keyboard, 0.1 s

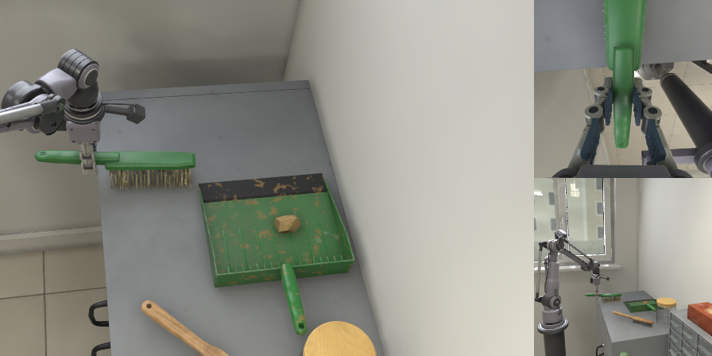R -175 1143 786, 1 100 -1, 9 -1 -100, 21. Camera 1200, 10 82 56, 99 -13 0

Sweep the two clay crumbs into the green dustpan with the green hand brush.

> a1 w23 e3 x20
